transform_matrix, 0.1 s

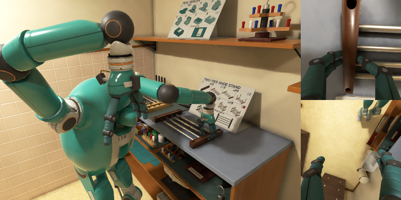R 400 -308 1252, 0 0 -100, -1 100 0, 126, tips 0 -75 146, 12 74 147, -12 74 147. L 463 345 876, 1 -1 -100, -88 48 -2, 32, tips 0 23 145, 12 -26 147, -12 -26 147. Base. Camera 679 -652 1485, -48 80 -36, 87 50 -4
right matrix: -1.000 -0.010 0.004 0.400 -0.010 1.000 -0.003 -0.308 -0.004 -0.003 -1.000 1.252; gripper: 0.126; thumb: 0.000 -0.075 0.146; index: 0.012 0.074 0.147; middle: -0.012 0.074 0.147
left matrix: -0.477 -0.879 0.011 0.463 -0.879 0.477 -0.012 0.345 0.005 -0.015 -1.000 0.876; gripper: 0.032; thumb: 0.000 0.023 0.145; index: 0.012 -0.026 0.147; middle: -0.012 -0.026 0.147
base: 0.000 0.000 0.000

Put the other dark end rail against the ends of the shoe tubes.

right matrix: -1.000 -0.010 0.004 0.400 -0.010 1.000 -0.003 -0.308 -0.004 -0.003 -1.000 1.253
left matrix: -0.476 -0.879 0.008 0.461 -0.879 0.476 -0.010 0.346 0.005 -0.011 -1.000 0.876; gripper: 0.038; thumb: 0.000 0.028 0.145; index: 0.012 -0.028 0.146; middle: -0.012 -0.028 0.146
